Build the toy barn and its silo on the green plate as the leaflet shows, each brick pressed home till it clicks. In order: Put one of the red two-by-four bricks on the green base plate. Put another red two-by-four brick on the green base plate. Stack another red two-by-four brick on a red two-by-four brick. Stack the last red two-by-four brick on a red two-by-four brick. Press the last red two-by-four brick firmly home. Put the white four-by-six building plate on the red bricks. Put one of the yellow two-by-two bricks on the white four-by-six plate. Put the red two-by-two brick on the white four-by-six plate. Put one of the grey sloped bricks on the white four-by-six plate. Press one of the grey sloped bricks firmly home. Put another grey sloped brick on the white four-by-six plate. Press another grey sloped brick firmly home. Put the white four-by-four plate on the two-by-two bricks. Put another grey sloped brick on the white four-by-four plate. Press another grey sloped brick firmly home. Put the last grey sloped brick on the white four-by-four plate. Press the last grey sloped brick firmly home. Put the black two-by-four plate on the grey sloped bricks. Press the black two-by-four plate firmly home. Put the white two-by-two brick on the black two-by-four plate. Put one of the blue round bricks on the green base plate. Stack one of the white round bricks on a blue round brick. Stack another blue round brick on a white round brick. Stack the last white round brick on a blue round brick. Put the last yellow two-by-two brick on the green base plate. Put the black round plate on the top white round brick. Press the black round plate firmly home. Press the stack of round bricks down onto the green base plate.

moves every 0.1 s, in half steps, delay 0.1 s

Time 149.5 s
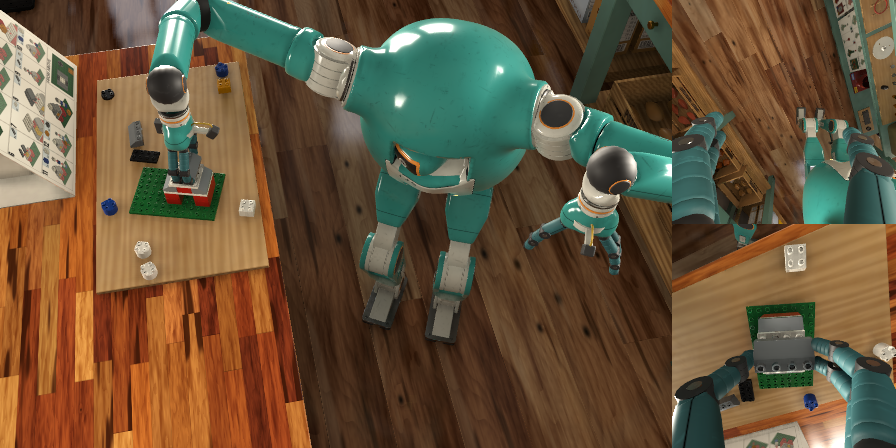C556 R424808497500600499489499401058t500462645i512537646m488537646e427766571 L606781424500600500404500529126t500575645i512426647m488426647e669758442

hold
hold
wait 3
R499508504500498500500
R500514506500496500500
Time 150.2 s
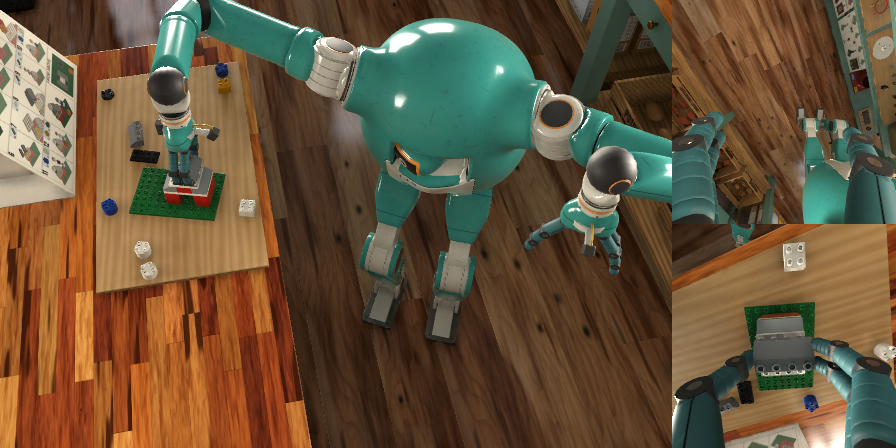C556 R424809497500600498488498401058t500462645i512537646m488537646e427766572 L606781424500600500404500529126t500575645i512426647m488426647e669758442

R499516504
R501514502e504494505
R500510500
hold
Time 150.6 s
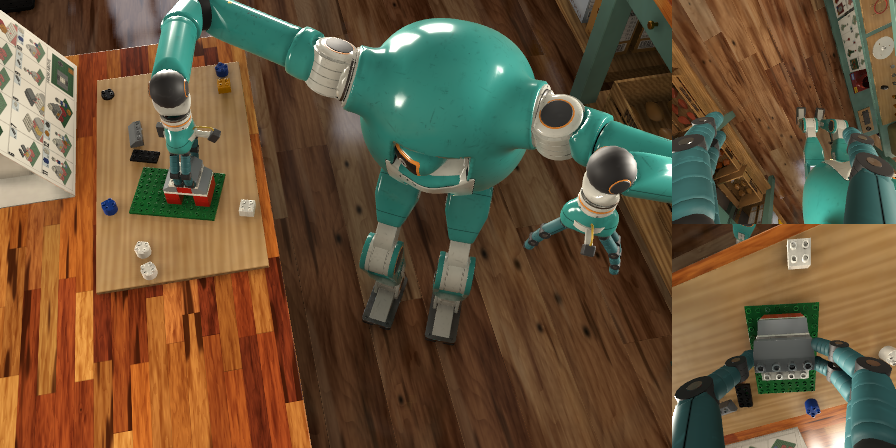C556 R424812498500600498489498401058t500462645i512537646m488537646e428767573 L606781424500600500404500529126t500575645i512426647m488426647e669758442

R500504500
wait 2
Rt500518497i500486498m500485498
Rt500506499i500495499m500495499
Rt500499500i500501500m500501500
Rt500498500i500502500m500502500
Rt500497500i500503500m500503500
Ri500503500m500503500
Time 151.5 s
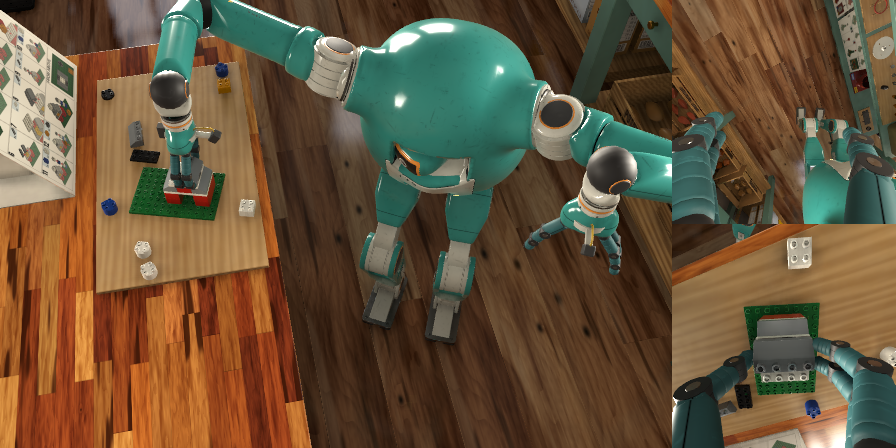C556 R424812498500600498490498401062t500460645i512539646m488539646e428766573 L606781424500600500404500529126t500575645i512426647m488426647e669758442

Rt500498500
Ri500501500
R500498500
R500488500
R499476498
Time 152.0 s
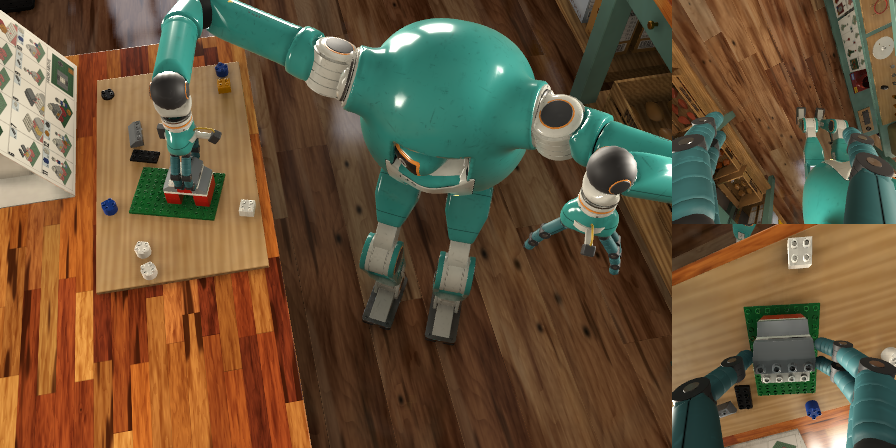C556 R424812498500600498490498401066t500458645i512541646m488541646e428766573 L606781424500600500404500529126t500575645i512426647m488426647e669758442

R499466498
R500466500t500504500i500496500m500496500
R500480500500496500500t500512500i500488500m500488500
R502494499500490500500t500512500i500488500m500488500
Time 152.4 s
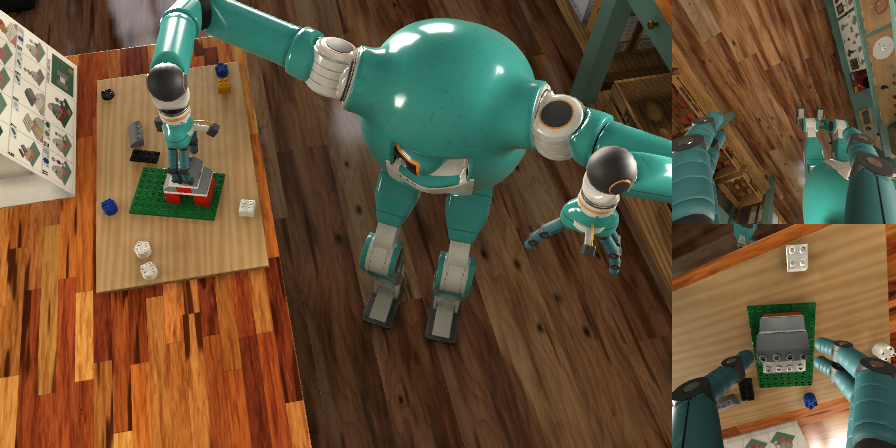C556 R424806498500600498490498401066t500458645i512541646m488541646e428766572 L606781424500600500404500529126t500575645i512426647m488426647e669758442

R503500501502484499500t500512500i500488500m500488500
R504500501502478499500t500512500i500488500m500488500
R504500501502474499500t500512500i500488500m500488500
R504500501502472499500t500511500i500489500m500488500
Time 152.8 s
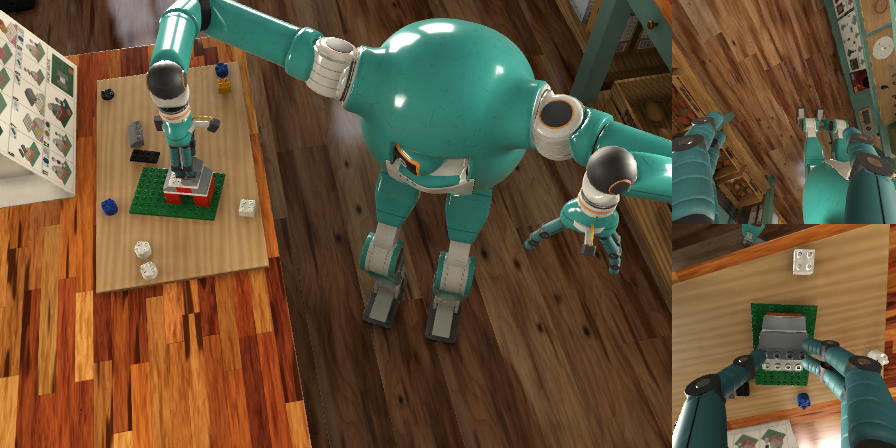C556 R424805498500600499501499400036t500473645i512526646m488527646e427766572 L606781424500600500404500529126t500575645i512426647m488426647e669758442

R504500501500474500500t500507498i500495499m500495499
R504500501500476500500t500502500i500498500m500498500
R504500501500482500500t500505499i500496499m500496499
R503500501502488499500t500514494i500488496m500488496
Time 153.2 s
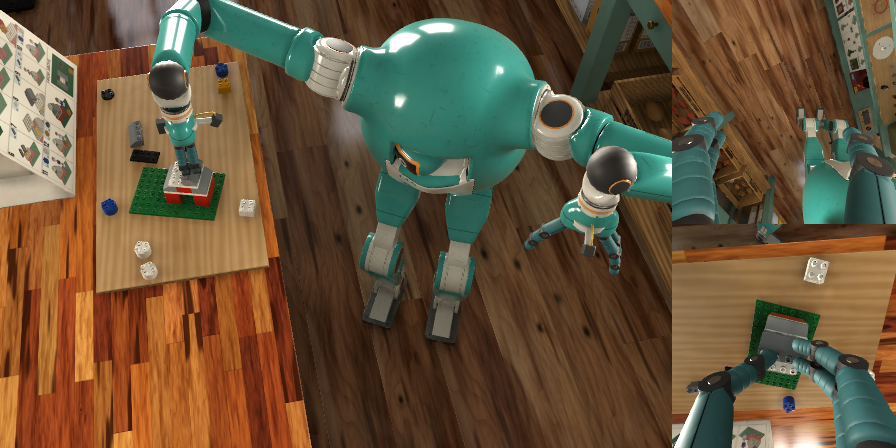C556 R425805498500600499520499402017t500484644i512517646m488517646e427767571 L606781424500600500404500529126t500575645i512426647m488426647e669758442

Rt500502499i500498499m500498499
R500500500500498500500t500509497i500493498m500493498
Rt500492504i500505503m500505503
hold
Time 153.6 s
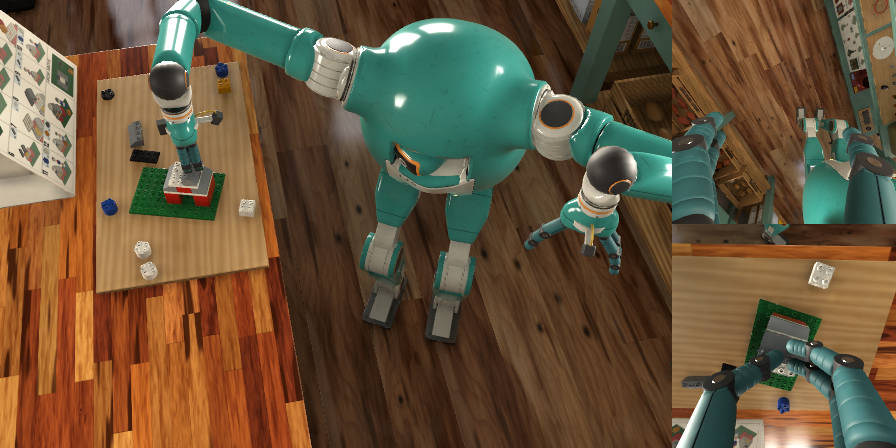C556 R426805499500600500525500403003t500491642i512511644m488511644e427767571 L606781424500600500404500529126t500575645i512426647m488426647e669758442

Rm500505502
hold
hold
R500502500
R500508500
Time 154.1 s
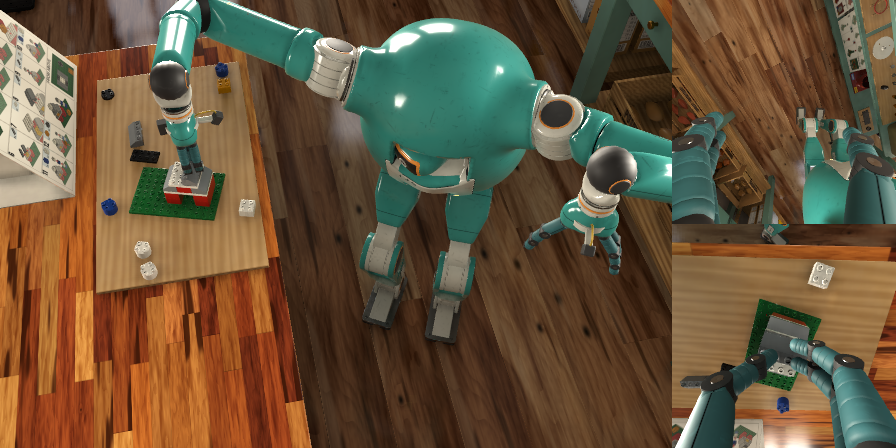C556 R426805499500600500526500403013t500484645i512515647m488515647e427767571 L606781424500600500404500529126t500575645i512426647m488426647e669758442

R500514500
R500516500
R500516500
R500520500
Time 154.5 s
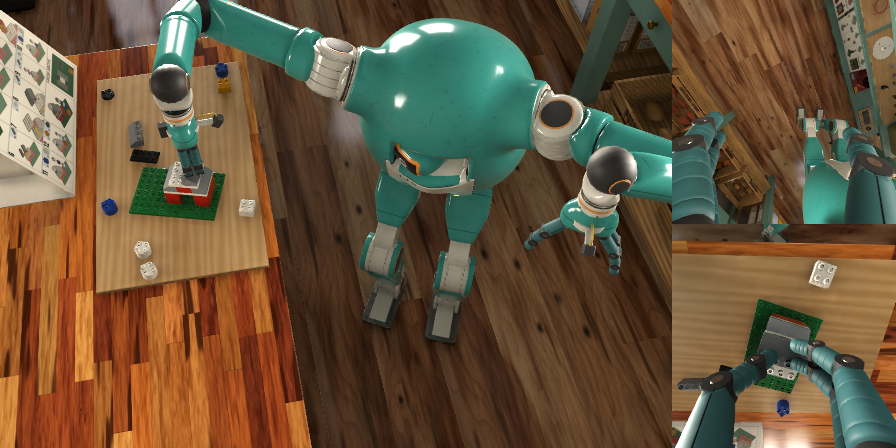C556 R426807498500600500526500403013t500484645i512515647m488515646e427767571 L606781424500600500404500529126t500575645i512426647m488426647e669758442

R500524500
R501524502e504496505
R498524501m500501502
R500522500t500499501i500499500m500501501
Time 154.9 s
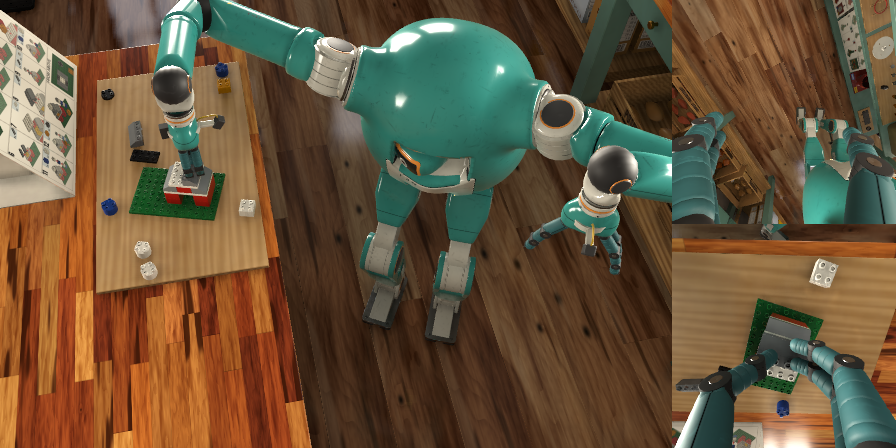C556 R426808499499600500526500403013t500484645i512515647m488515646e427767572 L606782424500600500404500529126t500575645i512426647m488426647e669758442

R502522499t500503500i500496499m500498500
Rt500507498i500493498m500495499
Rt500510497i500492497m500493498
R502522499t500509497
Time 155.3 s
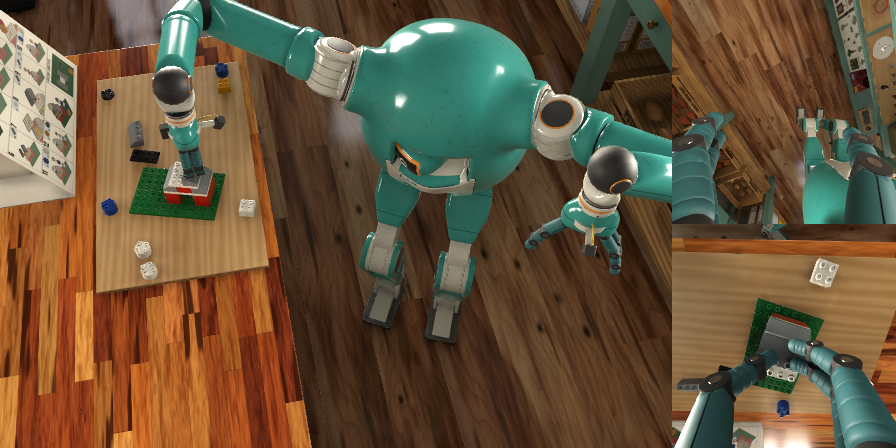C556 R426808499499600500526500403011t500485644i512512646m488514645e427767572 L606781424500600500404500529126t500575645i512426647m488426647e669758442

Rt500501501i500499500m500499501
R499516504t500496502
R499508504t500495503i500502501m500503503
R499502504t500494503i500502501
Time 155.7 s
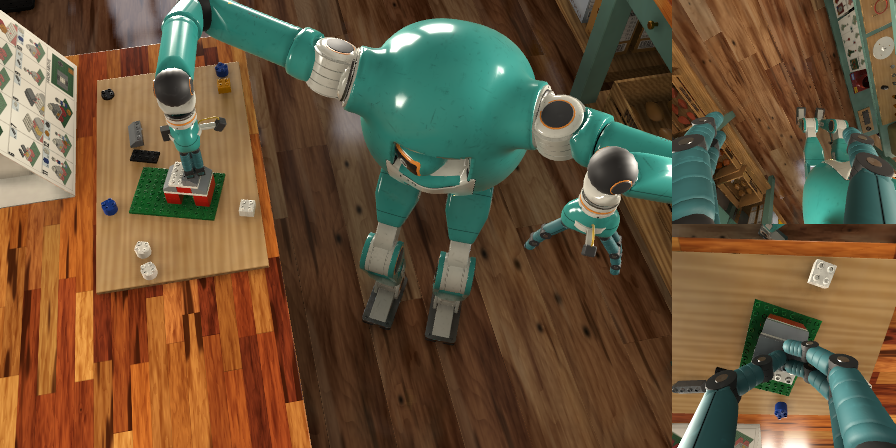C556 R426809498499600499526499403000t500494641i512508645m488508642e427767572 L606782424500600500404500529126t500575645i512426647m488426647e669758442

R497494505t500494503m500504503
R499488504t500494503i500505501m500505503
R500482500t500496502
R498480501t500493501i500508501m500506501
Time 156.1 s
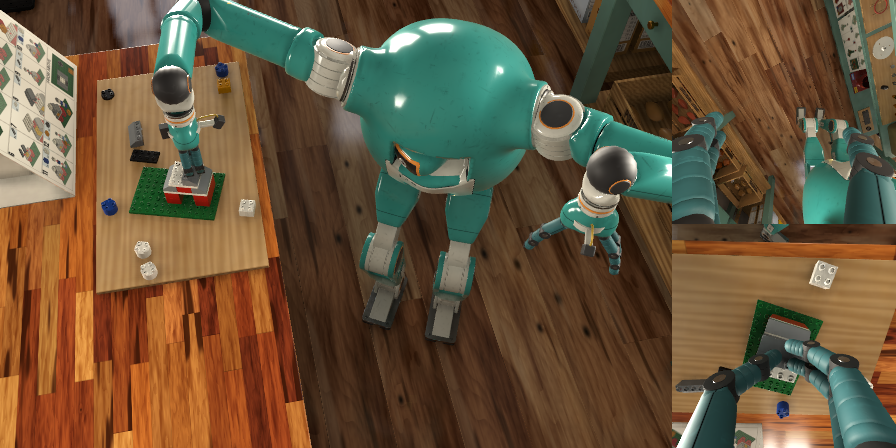C556 R426808499500600500526500403006t500488644i512510646m488512645e427767572 L606781424500600500404500529126t500575645i512426647m488426647e669758442

R489484512t500486501i500514501m500513501
R474488525t500479500i500521500m500521500
R455496545t500475500i500525500m500526500e515510535
R441502560t500479500i500521500m500521500e526500550
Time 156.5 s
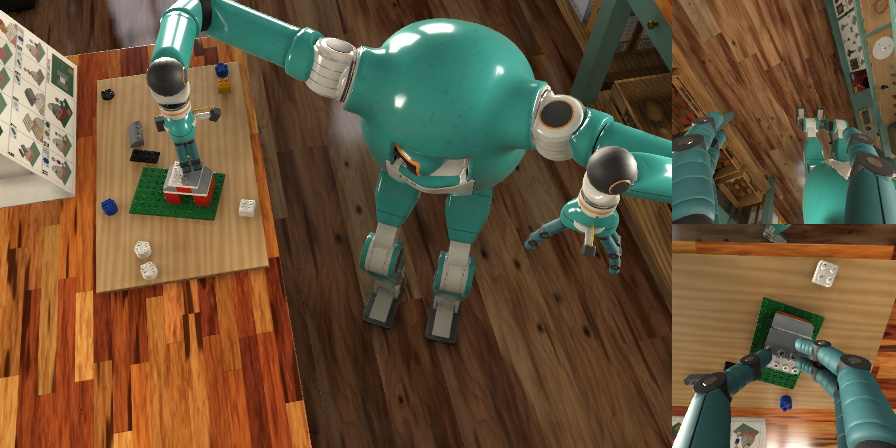C556 R424804501500600500525500403032t500475646i512524647m488524647e428767573 L606781424500600500404500529126t500575645i512426647m488426647e669758442

R429510575500502500500e535494558
R424514580
R422516579
R422522579498502501500
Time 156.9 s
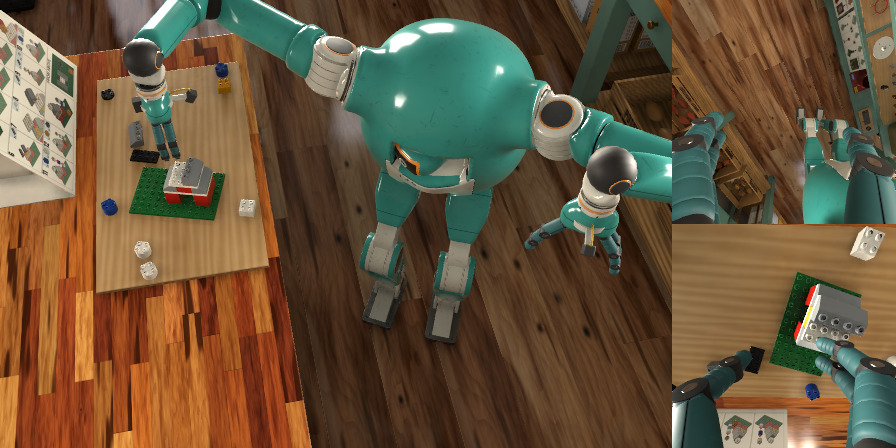C556 R409806516501600499525499403072t500454646i512544647m488544647e434768584 L606781424500600500404500529126t500575645i512426647m488426647e669758442

R424526578
R426528578
R434530569
R443532560
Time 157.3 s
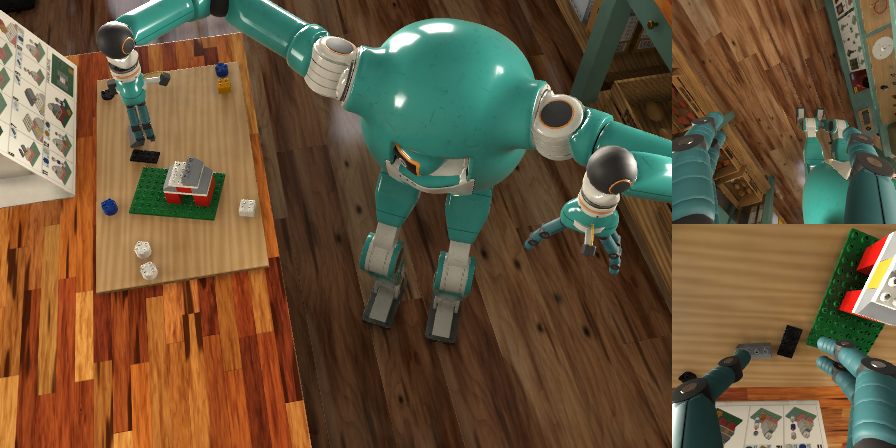C556 R393811532501600498524498403073t500454646i512544647m488544647e438772590 L606781424500600500404500529126t500575645i512426647m488426647e669758442

R459534542
R473534527
R487528512e506502506
R497520503
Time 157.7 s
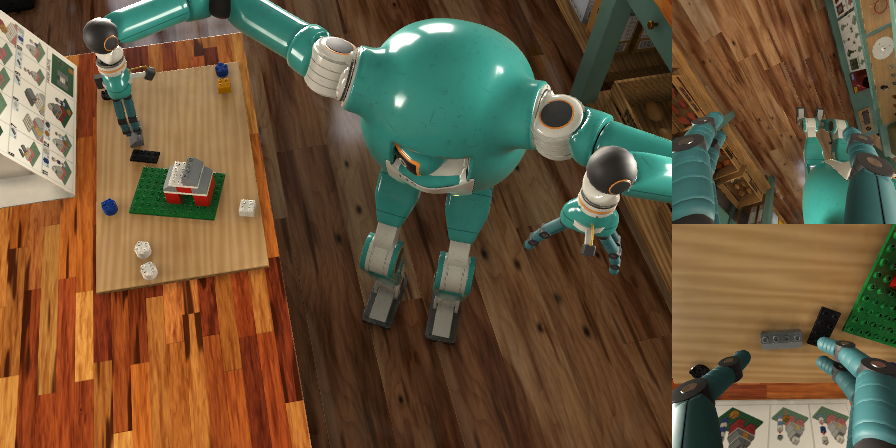C556 R383818542501600499524498403073t500454646i512544647m488544647e439774591 L606781424500600500404500529126t500575645i512426647m488426647e669758442

R500512500
R499506498
hold
hold
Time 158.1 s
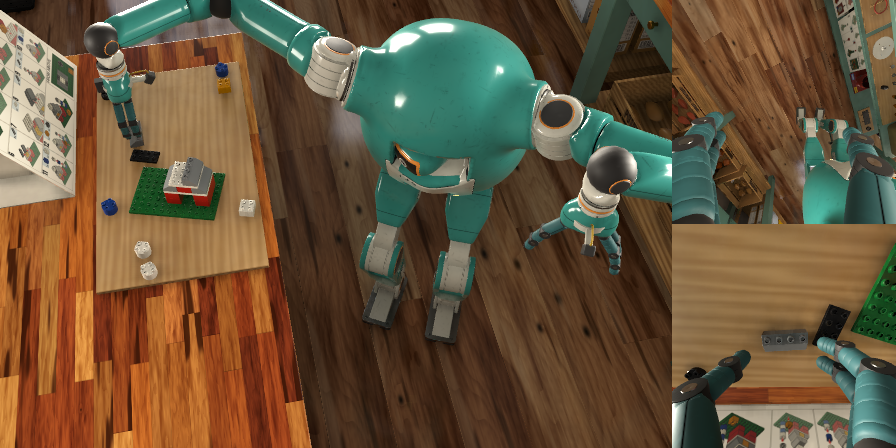C556 R382821543501600499524499403073t500454646i512544647m488544647e439774591 L606781424500600500404500529126t500575645i512426647m488426647e669758442

hold
R501508502500502500500
R501518502
R501528502
R500530500
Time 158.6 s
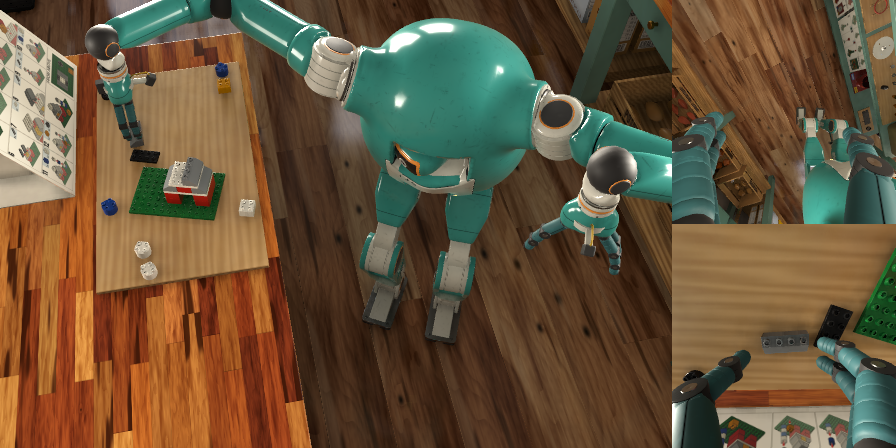C556 R383823543501600499523499403073t500454646i512544647m488544647e439775592 L606781424500600500404500529126t500575645i512426647m488426647e669758442

R500528500
R500522500
R500516500
R499508504
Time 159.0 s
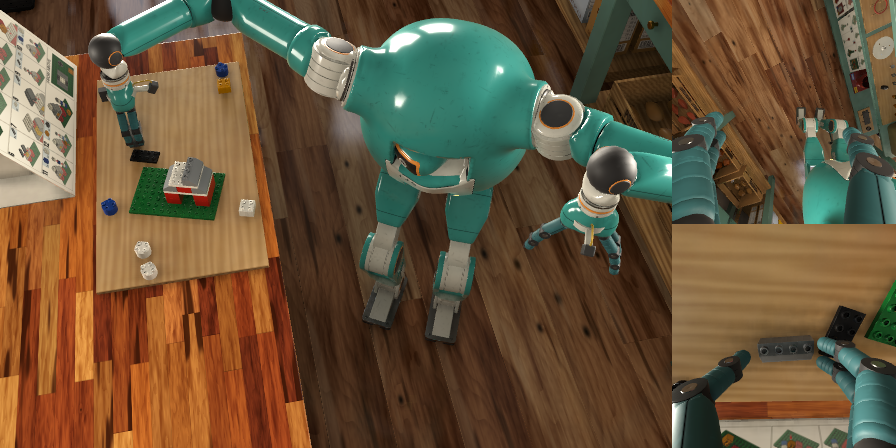C556 R382829543501600499523499403073t500454646i512544647m488544647e439777592 L606781424500600500404500529126t500575645i512426647m488426647e669758442

R499504509
R498502513
R497504516
R496506514
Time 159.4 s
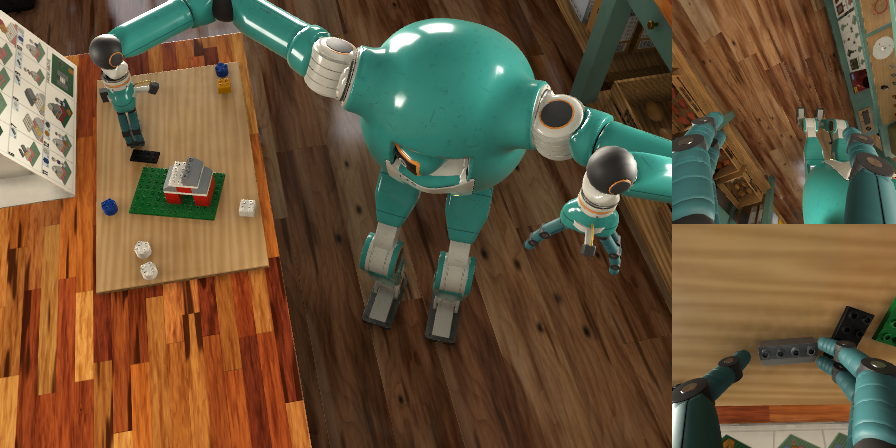C556 R382830544501600499523498403073t500454646i512544647m488544647e440778593 L606781424500600500404500529126t500575645i512426647m488426647e669758442

R498508507
R500506500
R501504497
hold
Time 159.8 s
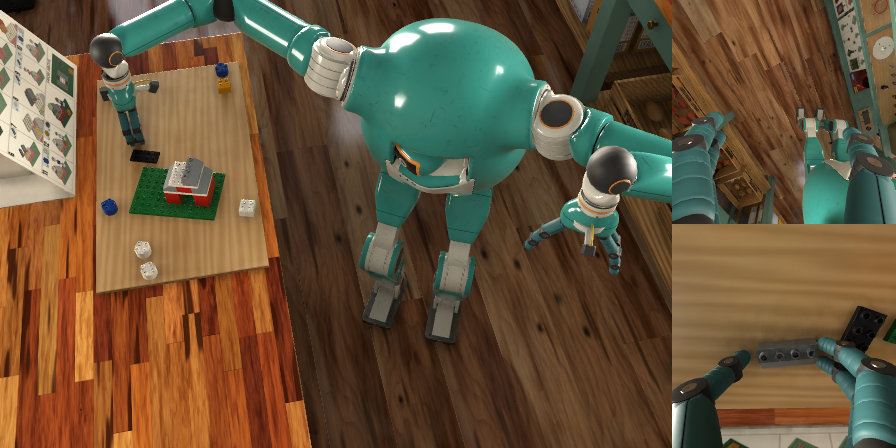C556 R382831546501600499523499403073t500454646i512544647m488544647e441778593 L606781424500600500404500529126t500575645i512426647m488426647e669758442

R499502498
Rt500504500i500496500m500496500
Rt500506500i500495500m500495500
Rt500508500i500494500m500494500
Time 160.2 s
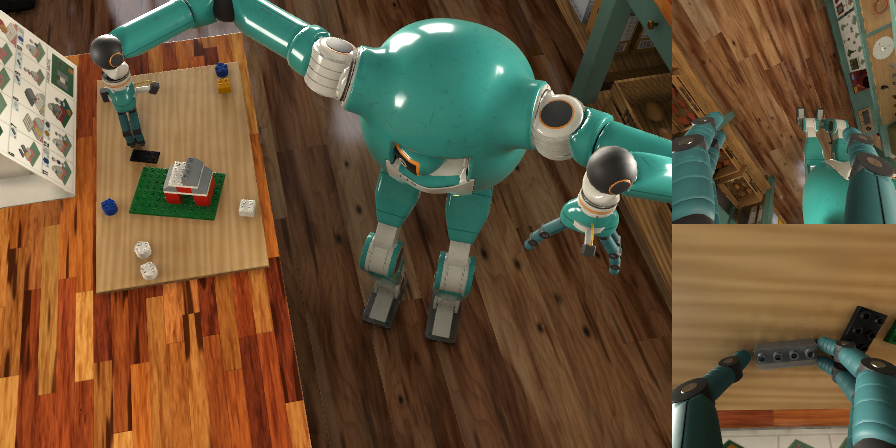C556 R382832546501600499523499403072t500454646i512544647m488544647e440778593 L606781424500600500404500529126t500575645i512426647m488426647e669758442

Rt500502500i500497500m500497500
Rt500505500i500495500m500495500
Rt500503500i500497500m500497500
Rt500515497i500489498m500489498
Rt500526493i500481496m500481496
Rt500531491i500477495m500477495
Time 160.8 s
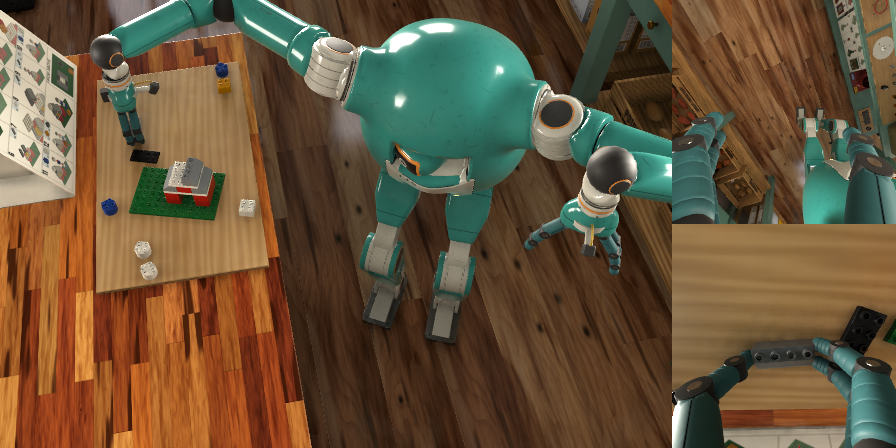C556 R382832546501600499523499403059t500462645i512537647m488538647e440778593 L606781424500600500404500529126t500575645i512426647m488426647e669758442

Rt500529492
Ri500477495m500477495
Rt500527493i500478496m500478496
Rt500526493i500479496m500479496
Rt500525494i500480496m500480496
R500496500t500524494
R500488500i500481496
R500478500
R500470500
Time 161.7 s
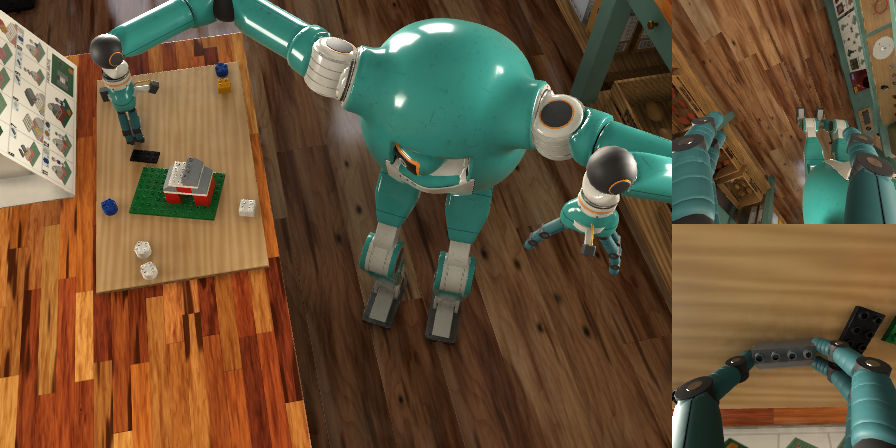C556 R382831546501600499523499403058t500463645i512537646m488538646e440778593 L606781424500600500404500529126t500575645i512426647m488426647e669758442

R503456497
R508444487500502500500
R527438464500508500500
R543438443500514500500
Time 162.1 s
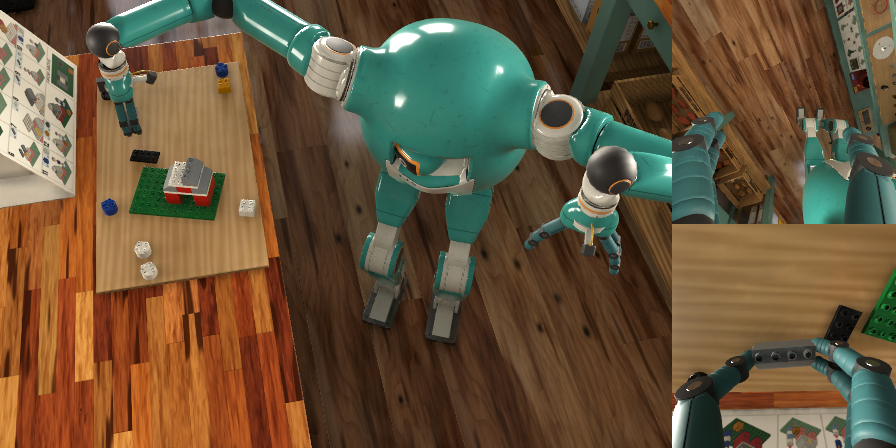C556 R382823545500600499523498403058t500463645i512537646m488538646e440775592 L606781424500600500404500529126t500575645i512426647m488426647e669758442

R555444422500516500500
R562450411499518498500e482474474
R568458408499520498500
R569466405499520498500
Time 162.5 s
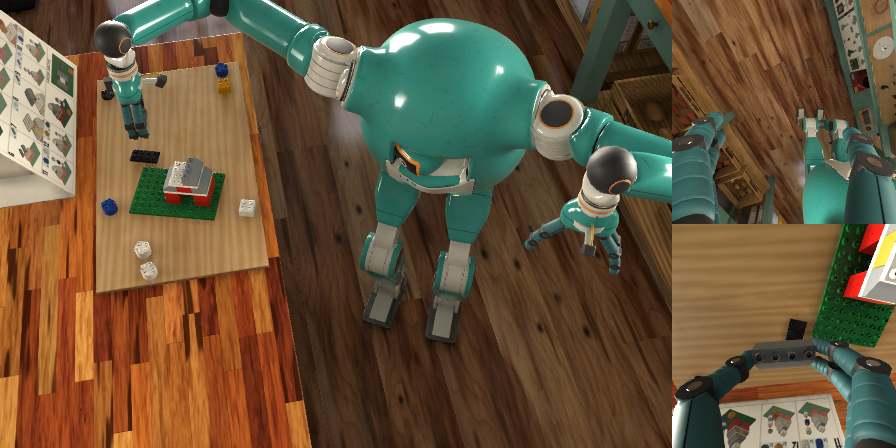C556 R394810529500600498511498401058t500463645i512537646m488538646e437770589 L606781424500600500404500529126t500575645i512426647m488426647e669758442

R569474405500520500500
R566480408500520500500
R558490419499518498500
R549502435499514498500
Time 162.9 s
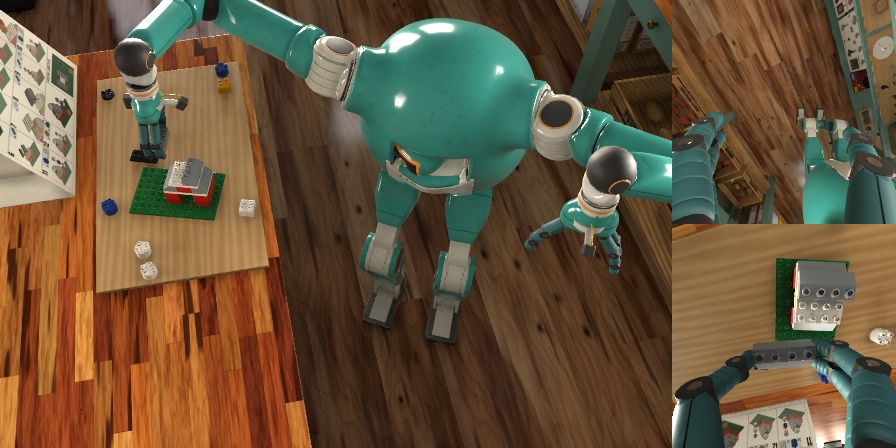C556 R409803510499600499497499400058t500463645i512537646m488538646e431766579 L606781424500600500404500529126t500575645i512426647m488426647e669758442

R532514456499510498500
R518524476
R507526489498502501500e500496500
R501524497e504494505
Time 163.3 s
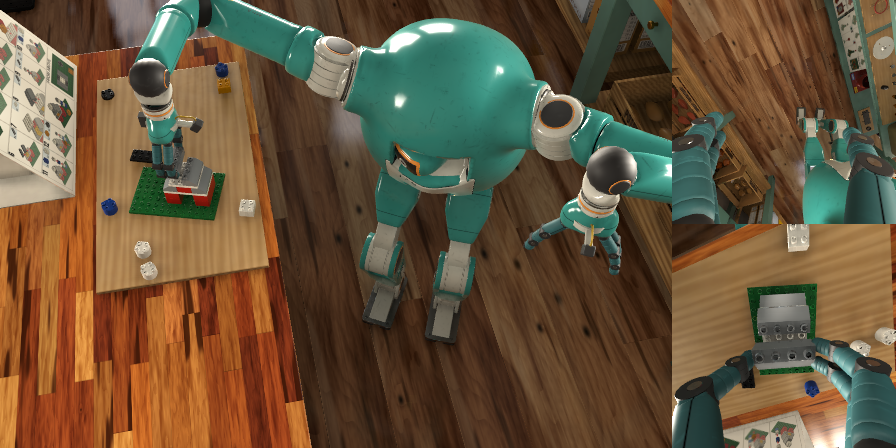C556 R416806499500600499489499401058t500463645i512537646m488538646e428764572 L606781424500600500404500529126t500575645i512426647m488426647e669758442

R500514500
R498506501
hold
hold
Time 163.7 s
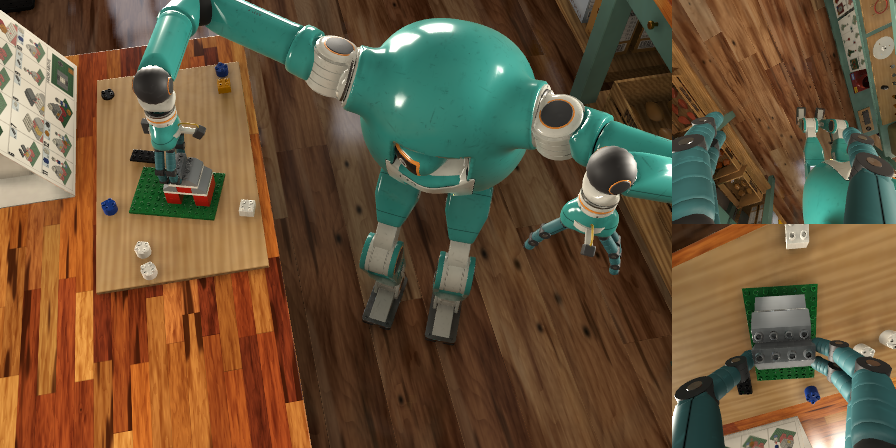C556 R417809499499600498489498401058t500463645i512537646m488538646e428764573 L606781424500600500404500529126t500575645i512426647m488426647e669758442

hold
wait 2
R503506501500502500500
R503510503500504500500
R503514503
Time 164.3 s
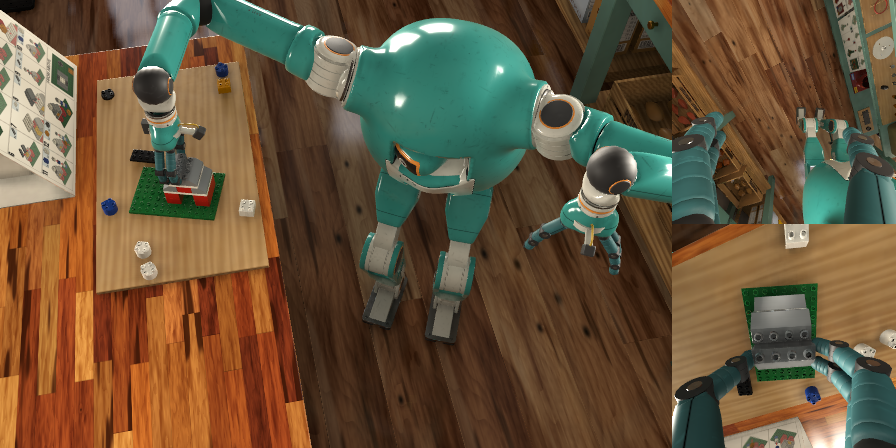C556 R417810499499600498488498401058t500463645i512537646m488538646e429764573 L606781424500600500404500529126t500575645i512426647m488426647e670758442

R503514501
R500510500
hold
R500504500
